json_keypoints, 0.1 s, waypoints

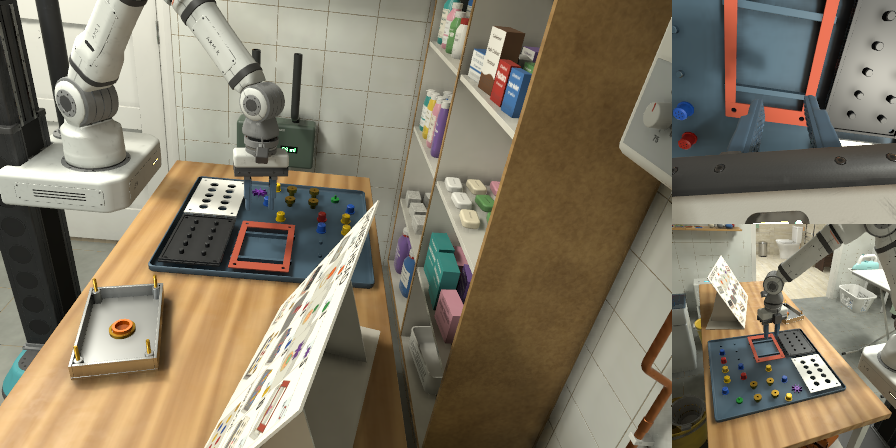R 521 -248 100, 1 -4 -100, -97 -24 0, 38. Base. Camera 642 -1196 614, 4 86 -50, 99 1 10
{"arm": {"points": [520.4, -243.3, 219.7, 549.0, -241.2, 99.7, 493.0, -255.1, 100.0]}, "base": [0.0, 0.0, 0.000]}

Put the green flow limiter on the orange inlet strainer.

{"arm": {"points": [550.2, -190.7, 216.9, 580.9, -194.3, 97.4, 524.8, -208.2, 97.4]}, "base": [-0.1, 0.0, -0.001]}
